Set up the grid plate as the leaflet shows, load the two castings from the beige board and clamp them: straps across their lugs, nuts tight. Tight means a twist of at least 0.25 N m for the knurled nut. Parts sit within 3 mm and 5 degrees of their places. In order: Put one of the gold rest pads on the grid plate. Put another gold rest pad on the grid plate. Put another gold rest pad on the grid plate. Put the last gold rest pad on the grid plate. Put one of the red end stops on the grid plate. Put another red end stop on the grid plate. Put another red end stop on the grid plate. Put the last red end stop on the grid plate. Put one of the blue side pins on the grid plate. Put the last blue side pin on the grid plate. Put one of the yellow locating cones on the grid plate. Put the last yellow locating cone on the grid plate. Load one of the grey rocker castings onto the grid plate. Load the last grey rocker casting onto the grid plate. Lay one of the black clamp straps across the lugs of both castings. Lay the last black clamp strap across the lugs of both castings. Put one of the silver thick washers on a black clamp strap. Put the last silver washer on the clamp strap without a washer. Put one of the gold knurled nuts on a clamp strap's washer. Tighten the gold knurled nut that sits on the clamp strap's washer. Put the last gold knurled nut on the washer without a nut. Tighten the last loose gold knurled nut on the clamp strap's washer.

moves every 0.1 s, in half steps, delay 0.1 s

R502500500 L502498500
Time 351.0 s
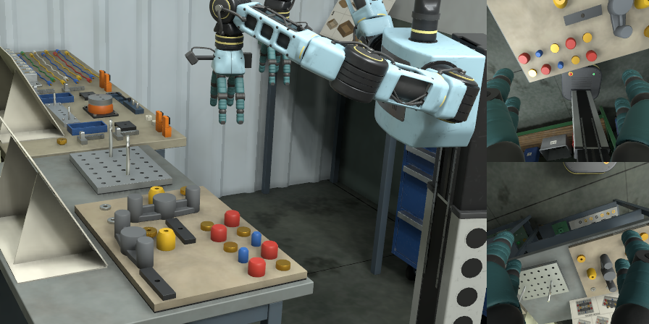C520 R522623765500600500518500402112t519434631i519566631m481566631r481434631e570552823 L493621675500600500482500598111t519566631i519434631m481434631r481566631e558590641

R502498502
R497492507495504503500
R487484516489512506500
R474472530480520510500e525512538 L504500501
R463462544469528512500e538520554
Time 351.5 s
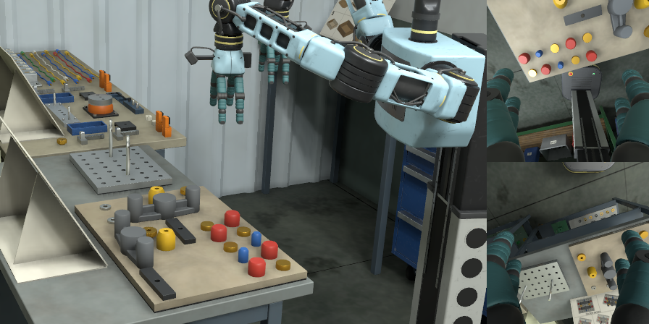C520 R521622766499600497515497401112t519434631i519566631m481566631r481434631e572553826 L493621675500600500482500598111t519566631i519434631m481434631r481566631e558590641

R454452558458536516500e549532571
R447446571448542518500e557550584
R442442578437546518500e561570595
R441444582427548518500e558592599
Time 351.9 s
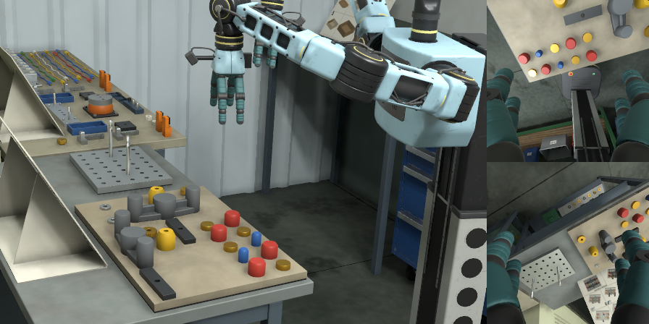C520 R513614774488596475497475403112t519434631i519566631m481566631r481434631e581560839 L493621675500600500482500598111t519566631i519434631m481434631r481566631e558590641

R440452578419546517500e550614599
R441462564412542513500e533636594
R439474541406534510500e509652581
R440484507405524506500e479662563
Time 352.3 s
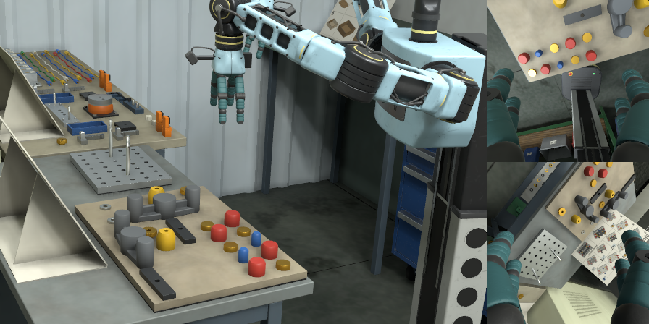C520 R503606786470576442479435426112t519434631i519566631m481566631r481434631e587579854 L493621675500600500482500598111t519566631i519434631m481434631r481566631e558590641

R440492462408510502500e447666543
R448504421421494497500e413654518
R465524389447476490500e386636490 Le500502502
R487548367480460488500e366606466
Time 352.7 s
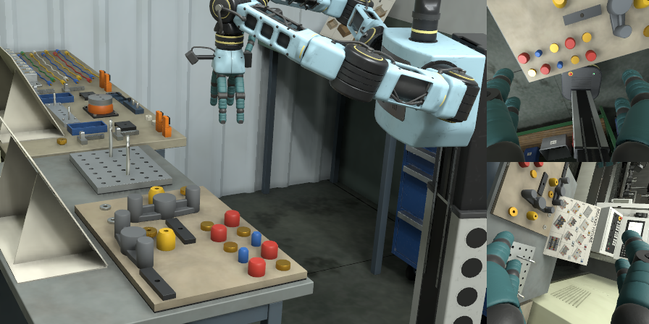C520 R493605781466541415477409466112t519434631i519566631m481566631r481434631e577604859 L493621675500600500482500598111t519566631i519434631m481434631r481566631e558590641

R510570357512444490500e354570443
R528588359544436494500e350528424
R536596377567434499500e358494413
R535594405585438504500e370462403 Le497502504
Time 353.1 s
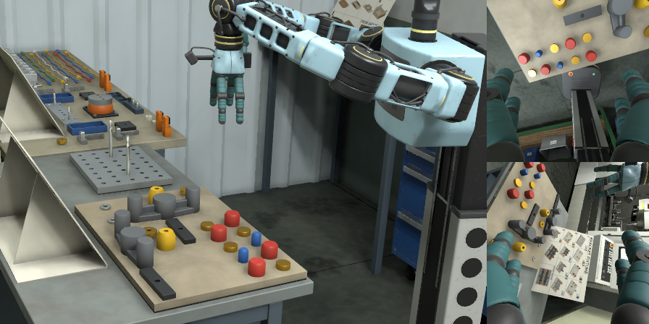C520 R494616760494546411482412456112t519434631i519566631m481566631r481434631e555612849 L493621675500600500482500598111t519566631i519434631m481434631r481566631e558590641

R525584436594446510500e391436401
R512566468599456515500e409420401
R499546494598468521500e431408405
R489524516593478524500e448410410 L504498499
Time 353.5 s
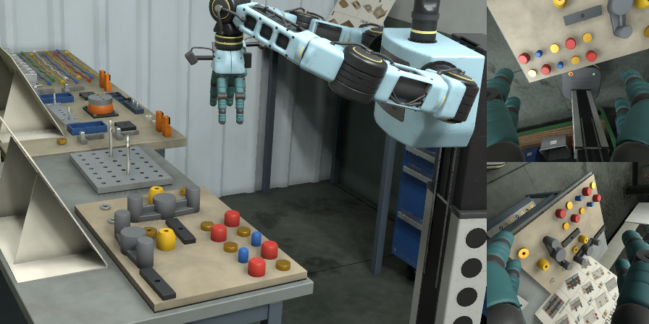C520 R498630750513582444504443418112t519434631i519566631m481566631r481434631e540602835 L493621675500600500482500598111t519566631i519434631m481434631r481566631e558590641

R481506527583486524500e466416422
R479492533571492522500e479426433
R479486533557496519500e488436445
R484484528542500516500
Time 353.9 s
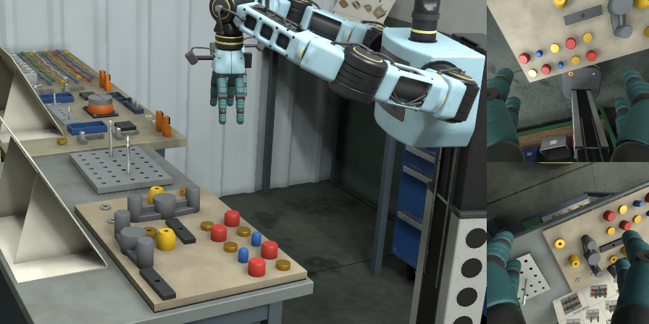C520 R495632755506599485517484403112t519434631i519566631m481566631r481434631e536590824 L493621675500600500482500598111t519566631i519434631m481434631r481566631e558590641

R492488519526500511500
hold
hold
hold
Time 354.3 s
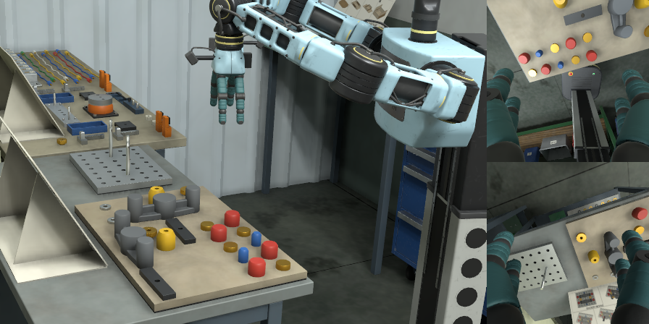C520 R493631758500600500517500402112t519434631i519566631m481566631r481434631e535586822 L493621675500600500482500598111t519566631i519434631m481434631r481566631e558590641

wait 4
R504498499
hold
hold
B501499503
B506498512
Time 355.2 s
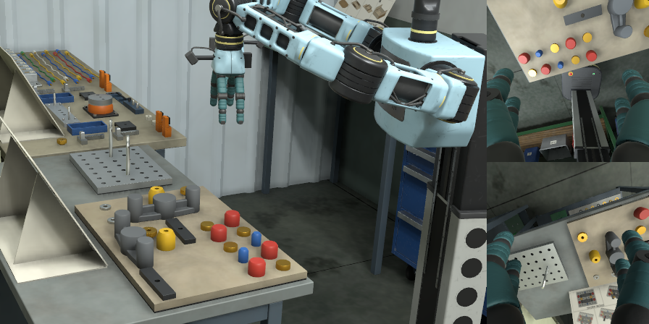C520 R493630758500600500517500402112t519434631i519566631m481566631r481434631e535586822 L493621675500600500482500598111t519566631i519434631m481434631r481566631e558590641

B514495525
B521492539
B528490552
B533488562
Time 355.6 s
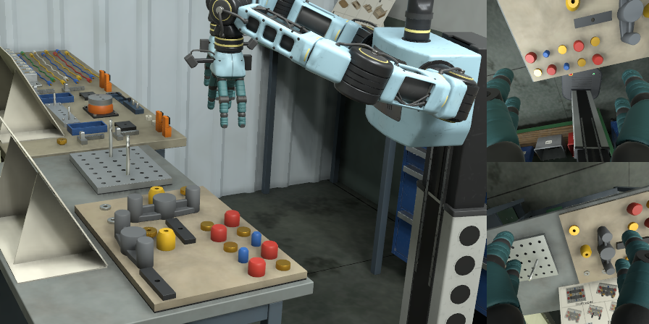C520 R483630746500600500528500404112t519434631i519566631m481566631r481434631e518586813 L492621663500600500472500596111t519566631i519434631m481434631r481566631e560590636

B538487570
B540486575
B541486576
B540487575
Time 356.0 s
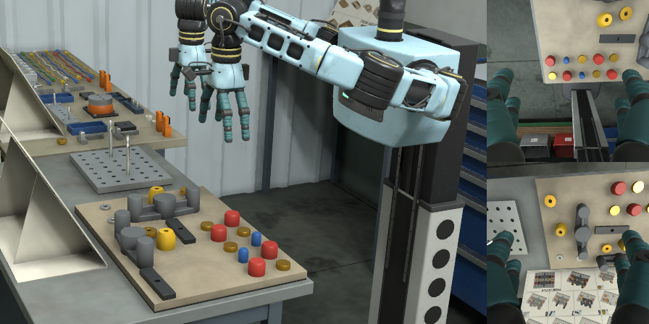C520 R467631718500600500548500412112t519434631i519566631m481566631r481434631e487586792 L493621639500600500452500588111t519566631i519434631m481434631r481566631e565590628

B538488571
B534488563
B528490553
B522492541
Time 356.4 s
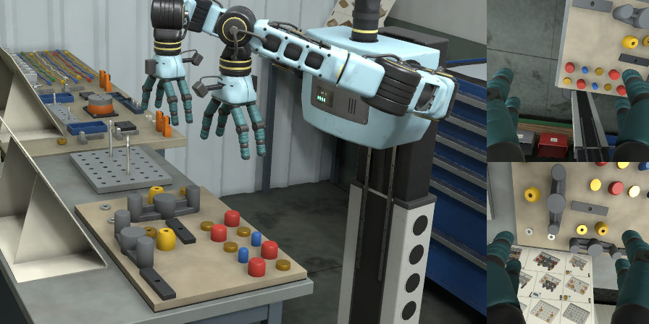C520 R458631694500600500562500421112t519434631i519566631m481566631r481434631e468586773 L498621620500600500438500578111t519566631i519434631m481434631r481566631e570590622

B515494528
B507497514
hold
hold
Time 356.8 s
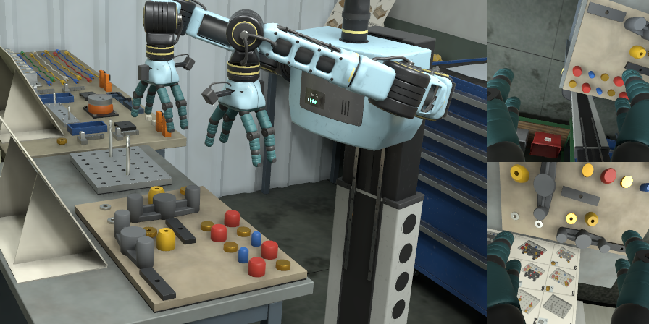C520 R456630684500600500567500426112t519434631i519566631m481566631r481434631e459586760 L501621613500600500432500574111t519566631i519434631m481434631r481566631e574590619

hold
hold
hold
R511510505500498500500t500509500i500491500m500491500r500509500 L514500497500498500500e514492497
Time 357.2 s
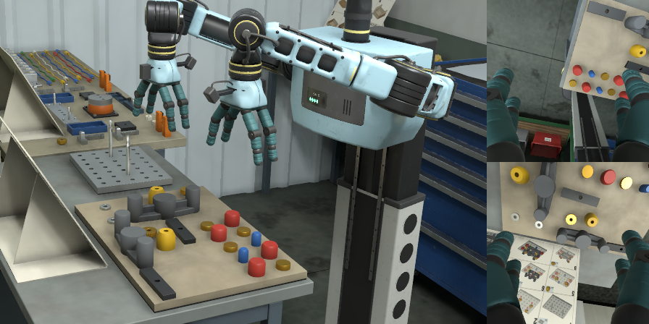C520 R457630684500600500567500426112t519434631i519566631m481566631r481434631e459586760 L501621613500600500433500574111t519566631i519434631m481434631r481566631e574590619

R527522512500494500500t500512500i500488500m500488500r500512500 L532498495500496500500e531488491
R549540521500480500500t500511500i500489500m500489500r500511500 L551496493500490500500
R565556528500466500500t500511500i500489500m500489500r500511500 L565498489500482500500
R577572532500450500500t500511500i500489500m500489500r500511500 L576498486500474500500e572492479
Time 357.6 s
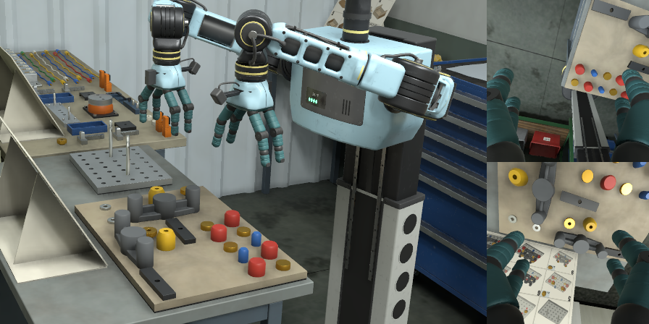C520 R462635686500600500573500431089t519448631i519553631m481553631r481447632e458588763 L507621612500600500429500571111t519566631i519434631m481434631r481566631e580589617

R583586534500438500500t500511500i500489500m500489500r500511500 L587500483500466500500e584490480
R583598534500432500500t500511500i500489500m500489500r500510500 L600500478501460499500
R580606534501430499500t500511500i500489500m500489500r500511500 L611498478501456499500
R569614529501428499500t500511500i500489500m500489500r500511500 L615498477501454499500
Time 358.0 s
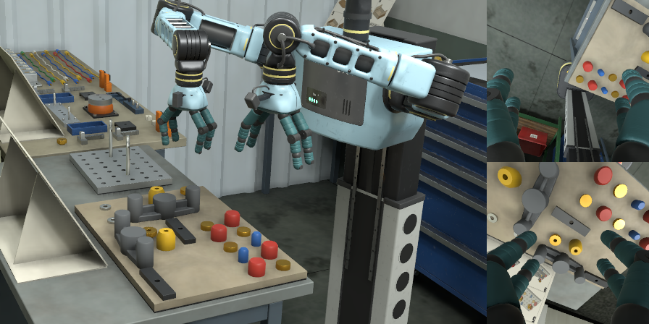C520 R474650691499600500592501460061t519463632i519540632m481540632r481460632e456593765 L521621609500600500417500556111t519566631i519434631m481434631r481566631e594588614

R557622524501428499500t500507500i500489500m500489500r500511500 L615500477501454499500
R543628518501428499500t500505500i500495500m500495500r500505500 L605500478501458499500
R532630516499430499500t500504499i500495499m500495499r500506499e495548485 L596500480501462499500
R522622512499440499500t500504499i500495499m500495499r500505499 L583498485501468499500
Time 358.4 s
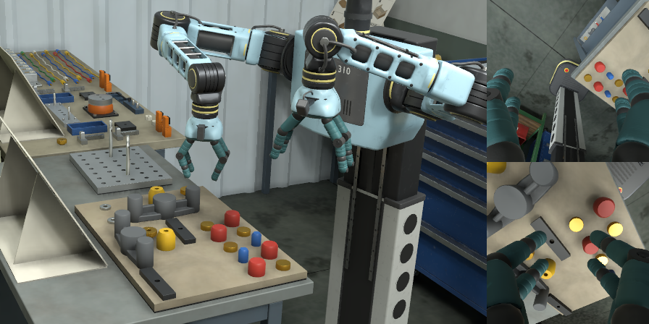C520 R482670694500600500600500497044t519471631i519531631m481531631r481469631e455601764 L538621605500600500406500535111t519566631i519434631m481434631r481566631e610591612

R513610509499452499500t500509498i500486497m500486497r500513497 L572498488501474499500
R507588507500468500500t500502499i500496499m500496499r500504499 L559498490500482497500
R504566504t500498501i500502501m500502501r500498501 L548498493499488499500
R503540503
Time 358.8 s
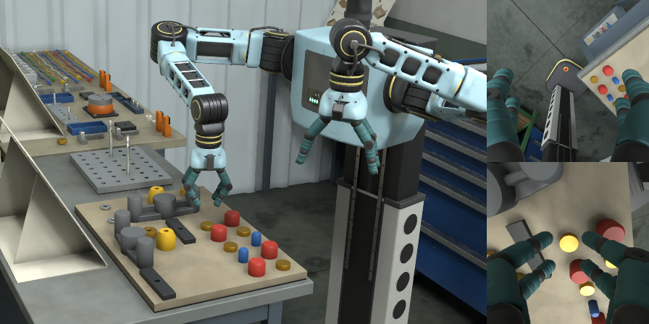C520 R484684695500600500598500518031t519476630i519523630m481523630r481477630e455606762 L547621603500600500403500525111t519566631i519434631m481434631r481566631e617593613

Rr500497501 L517498499
R500506503
hold
hold
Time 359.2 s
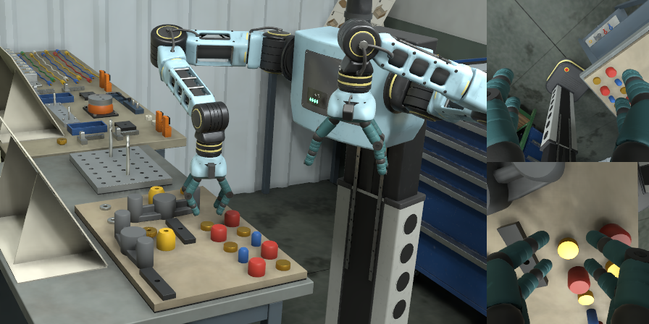C520 R484687695500600500598500520039t519473631i519527631m481527631r481473631e455608761 L549621602500600500403500523111t519566631i519434631m481434631r481566631e620594614

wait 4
L502498504
R499500501
hold
hold
hold
R502516504
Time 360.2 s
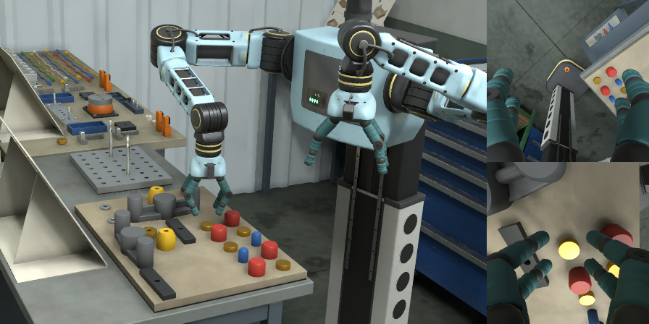C520 R484687695500600500598500520039t519473631i519528631m481528631r481473631e455608761 L550621602500600500403500523111t519566631i519434631m481434631r481566631e620594614

R503532506
R503544508
R503544506
R502532504
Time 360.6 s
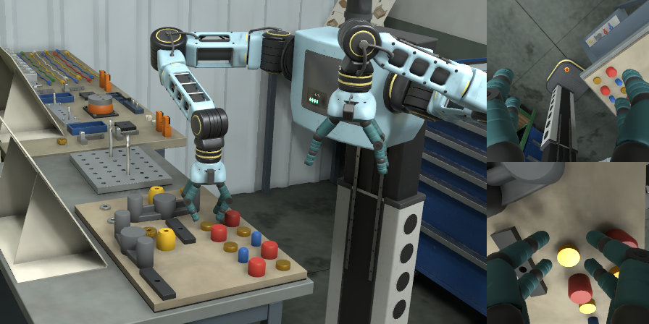C520 R484693695500600501598500520039t519473631i519528631m481528631r481473631e455610760 L550621602500600500403500523111t519566631i519434631m481434631r481566631e620594614

hold
hold
hold
hold
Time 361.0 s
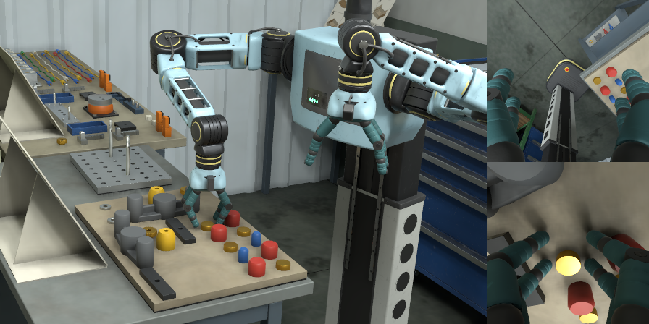C520 R484695695500600500598500520039t519473631i519528631m481528631r481473631e455612760 L550621602500600500403500523111t519566631i519434631m481434631r481566631e620594614

Rm500492500r500507500
Rm500491502r500508502
Rm500491502r500508502
Rm500491501r500509501
Rm500488499r500511500
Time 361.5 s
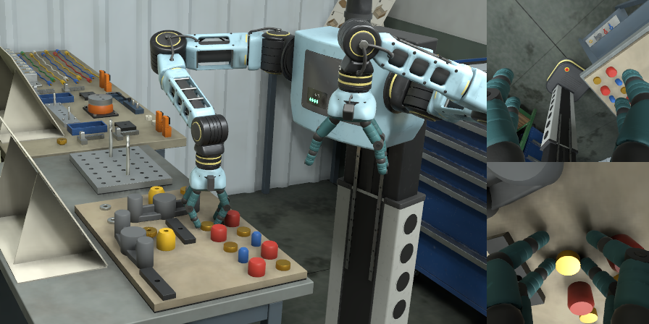C520 R484695695500600500598500520039t519473631i519528631m481522634r481478634e455611760 L550621602500600500403500523111t519566631i519434631m481434631r481566631e620594614

Rm500487498r500513499
Rr500512498
Rr500512497
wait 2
R501490501
R501476501
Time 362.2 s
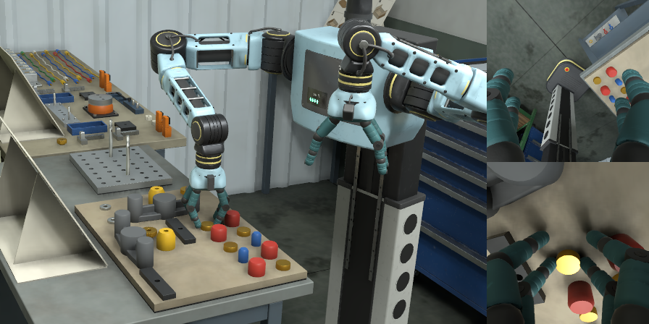C520 R484695695500600500598500520039t519473631i519528631m481522635r481479635e455611760 L550621602500600500403500523111t519566631i519434631m481434631r481566631e620594614

R501464501
R499452504
R495434509
R485418516e500460533
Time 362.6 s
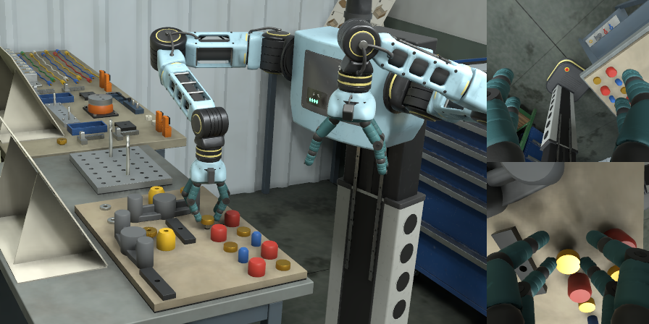C520 R484688695500600500598500520039t519473631i519528631m481522635r481479635e455609762 L550621602500600500403500523111t519566631i519434631m481434631r481566631e620594614

R469406534
R447402554500498500500
R426414573500490500500
R411430589500484500500
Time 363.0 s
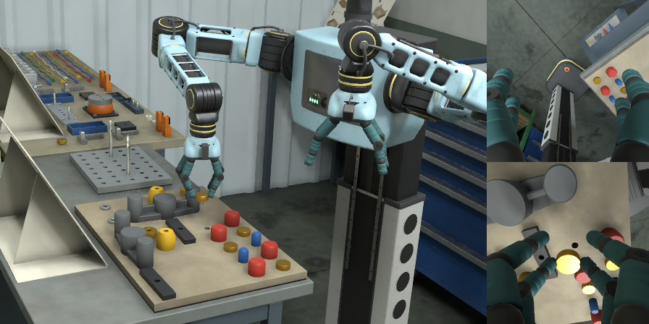C520 R477674702500600500598500521039t519473631i519528631m481522635r481479635e455603774 L550621602500600500403500523111t519566631i519434631m481434631r481566631e620594614

R401446599501476499500 L502498504500500500500
R399456605501472499500
R397462609503468500500
R399466611501468501500
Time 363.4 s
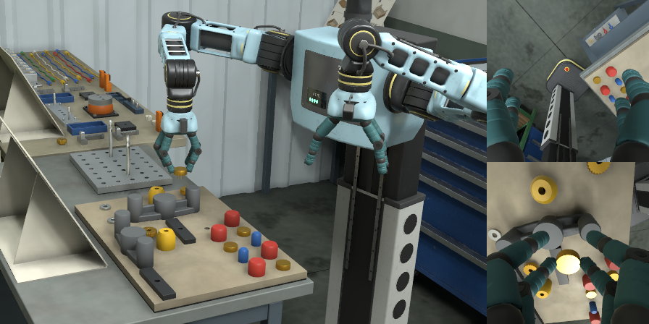C520 R462666717501600499594500534039t519473631i519528631m481522635r481479635e461604794 L550621603500600500403500523111t519566631i519434631m481434631r481566631e620594614

R399468614501468501500
R400470615501468501500
R402470616501466501500
R405470619501466501500
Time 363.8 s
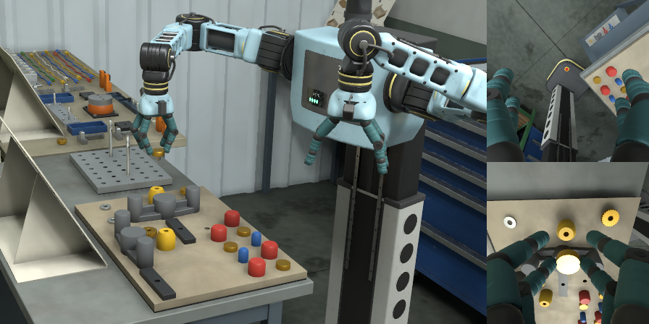C520 R446662734501600499587500550039t519473631i519528631m481522635r481479635e469607808 L550621603500600500403500523111t519566631i519434631m481434631r481566631e620594614

R406470620501466501500
R408472622501466501500
R408472622501468501500
R409472623501468501500
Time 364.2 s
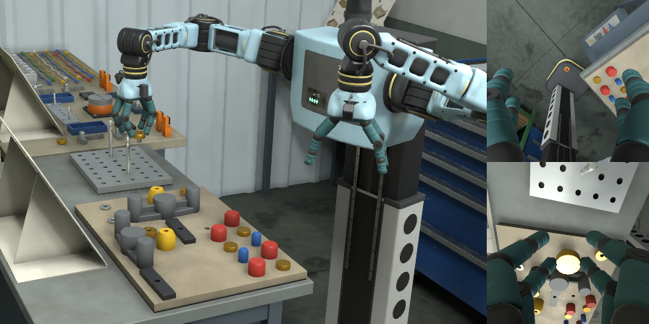C520 R432657752501600499576500565039t519473631i519528631m481522635r481479635e475609815 L550621603500600500403500523111t519566631i519434631m481434631r481566631e620594614

R411472624503468503500
R410474624503466503500e512506508
R412476626503466503500e501506501 Le500496500
R413478624501466501500
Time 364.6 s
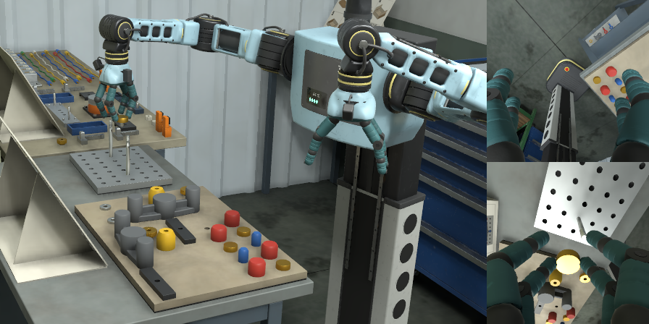C520 R417653771501600499564500577039t519473631i519528631m481522635r481479635e478610817 L550621603500600500403500523111t519566631i519434631m481434631r481566631e620594614

R415492626501466501500
R418510623501468501500
R424542613503468503500
R435574598503472503500
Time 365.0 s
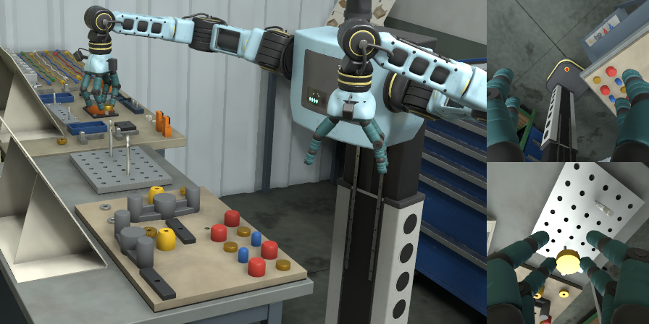C520 R404654790501600499550501587039t519473631i519528631m481522635r481479635e476609815 L549621603500600500403500523111t519566631i519434631m481434631r481566631e620594614

R450606577503478503500
R468624555503486503500
R481628535
R492622520 L503500500
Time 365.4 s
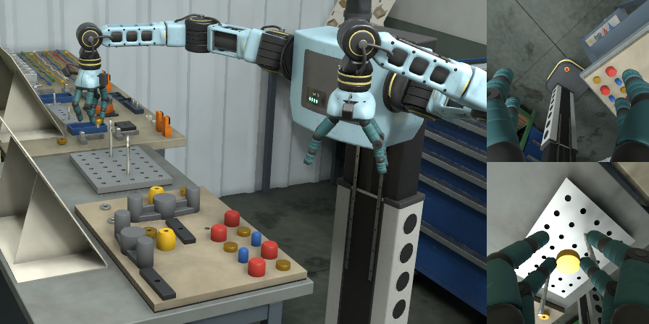C520 R398672799502600499541500591039t519473631i519528631m481522635r481479635e472609812 L549621603500600500403500523111t519566631i519434631m481434631r481566631e620594614

R499600510
R502576504
R503546503
hold
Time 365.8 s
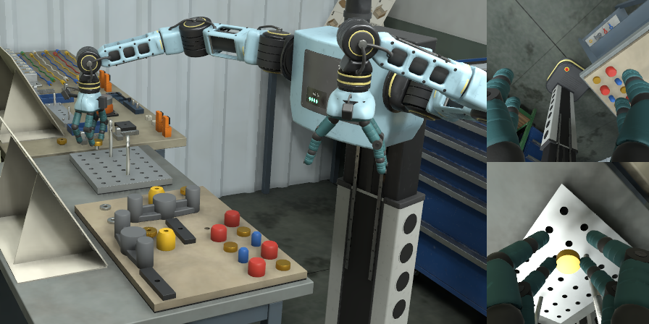C520 R397686800501600500541500591039t519473631i519528631m481522635r481479635e470611810 L549621603500600500403500523111t519566631i519434631m481434631r481566631e620594614

hold
hold
hold
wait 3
R504496498
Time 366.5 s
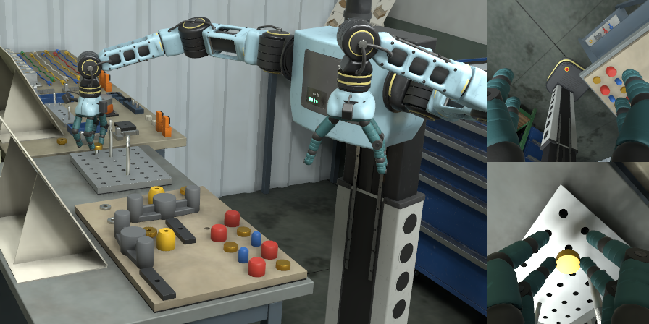C520 R397687800500600500541500591039t519473631i519528631m481522635r481479635e470611810 L549621603500600500403500523111t519566631i519434631m481434631r481566631e620594614

hold
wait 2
R503506500
R504516501
R504524501
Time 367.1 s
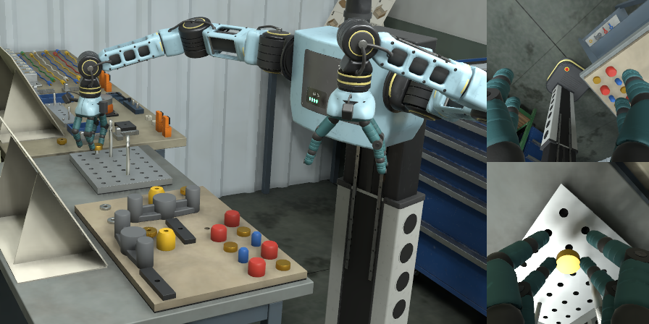C520 R397688800500600500541500591039t519473631i519528631m481522635r481479635e470611810 L549621603500600500403500523111t519566631i519434631m481434631r481566631e620594614

R504528501
R504530501
R504528501
R503520500
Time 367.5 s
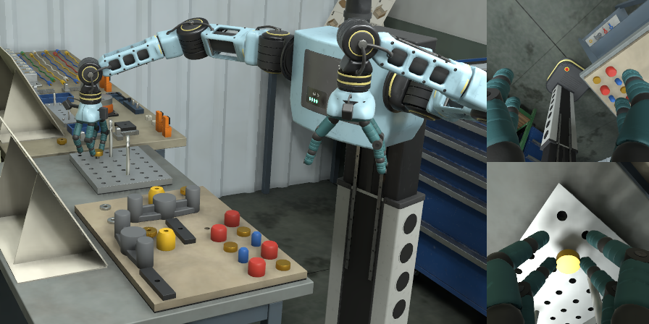C520 R398692800500600500541500591039t519473631i519528631m481522635r481479635e469612808 L549621603500600500403500523111t519566631i519434631m481434631r481566631e620594614

hold
hold
hold
hold
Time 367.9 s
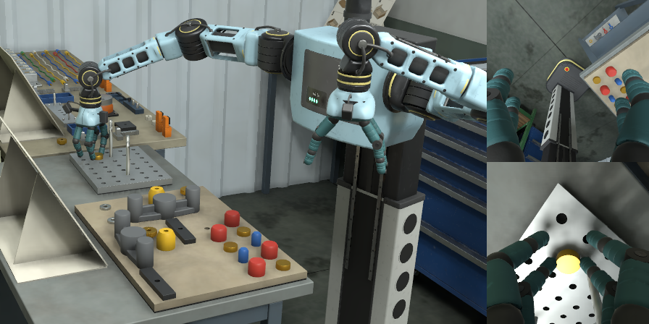C520 R397694801500600500541500591039t519473631i519528631m481522635r481479635e469612808 L549621603500600500403500523111t519566631i519434631m481434631r481566631e620594614

R503498500500498500500m500494499r500506499
Rm500501500r500501500
R503498500500496500500t500498500i500502500m500502500r500498500
R504494498500498500500t500495500i500505500m500504499r500496499
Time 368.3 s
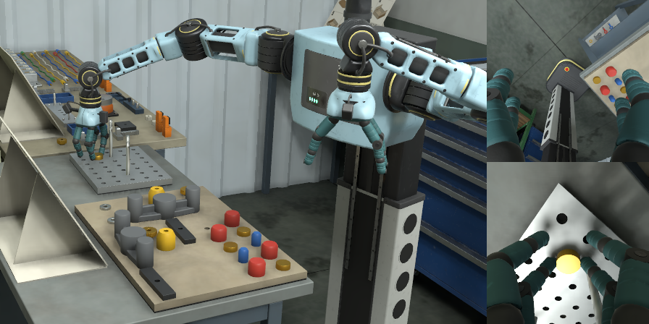C520 R397694800500600500540500592040t519472631i519528631m481524635r481478635e469612808 L549621603500600500403500523111t519566631i519434631m481434631r481566631e620594614

R503478500m500508498r500491498
R503458500500502500500t500500499i500501500m500508497r500490497
R503426500t500504500i500497500m500504497r500495497
R503400500m500500498r500500498
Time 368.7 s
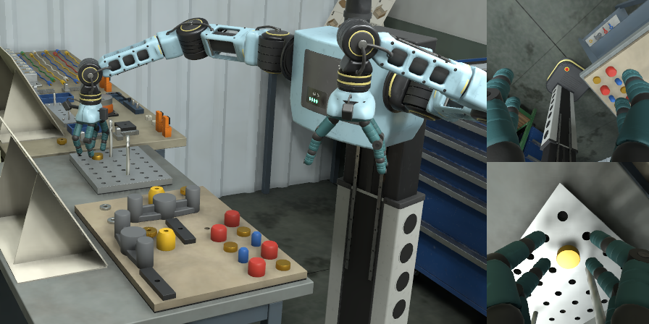C520 R398689800500600500540500592044t519470631i519531631m481531633r481469632e470611809 L549621603500600500403500523111t519566631i519434631m481434631r481566631e620594614

R503376500500498500500m500498499r500503499
R504362498500494500500m500498499
R514356485500484500500
R526364469500474500500m500498500
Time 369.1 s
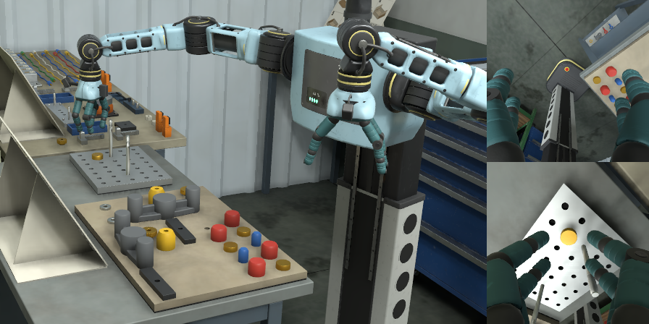C520 R398670800500600500537500593040t519473631i519528631m481529631r481472632e473609813 L549621603500600500403500523111t519566631i519434631m481434631r481566631e620594614

R545396438500460500500m500499500
R564434412501450499500e519508518
R577472391501444499500e517514516 Le500498500
R584498381501442499500
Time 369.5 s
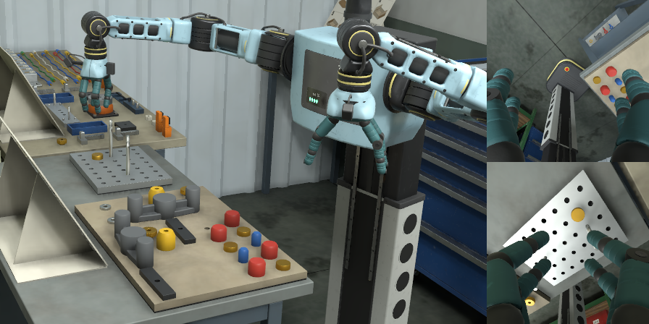C520 R405657789499600500515500599040t519473631i519528631m481528631r481472632e477610816 L549621603500600500403500523111t519566631i519434631m481434631r481566631e620594614

R588512377499440499500
R590520376500440497500
R592522375498438496500
R592522375497438497500
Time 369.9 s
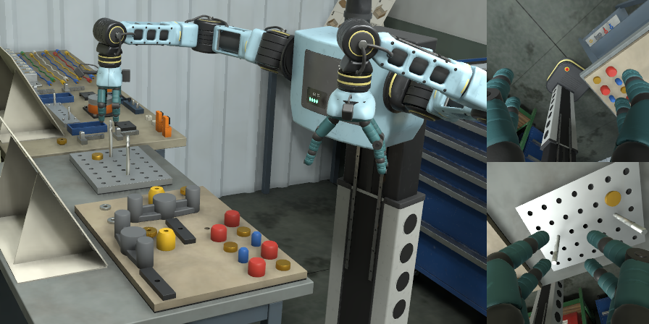C520 R418659770499600501483499599040t519473631i519528631m481528631r481472632e478611817 L549621603500600500403500523111t519566631i519434631m481434631r481566631e620594614

R594524377497438497500
R597524380497440497500
R598524381499440499500
R600524385499440499500
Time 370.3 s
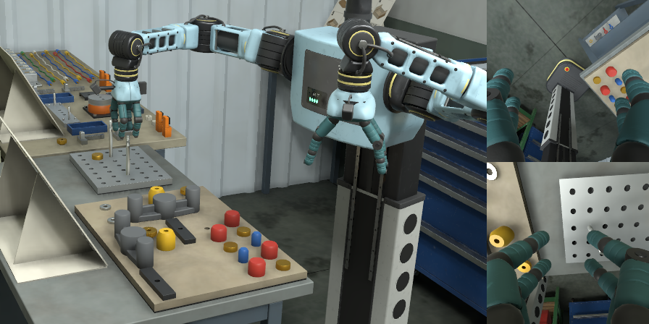C520 R432663751499600501453499588040t519473631i519528631m481528631r481472632e474610814 L549621603500600500403500523111t519566631i519434631m481434631r481566631e620594614

R601524384499438499500
R604526386498438496500e454482441
R605526388498438496500e451478429
R606528391497440497500e451474421
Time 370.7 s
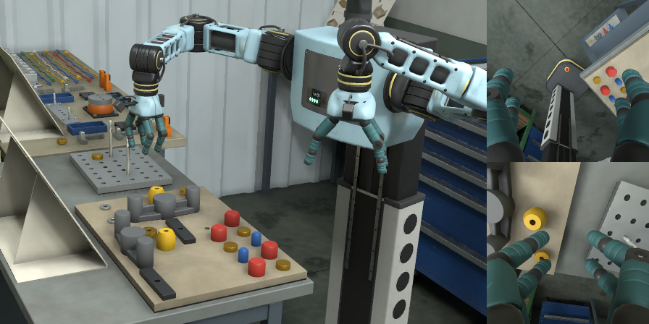C520 R446666733499600501427499568040t519473631i519528631m481528631r481472632e468607806 L549621603500600500403500523111t519566631i519434631m481434631r481566631e620593614

R608528393499440499500
R610528395499440499500
R613528397499438499500
R614528399499438499500
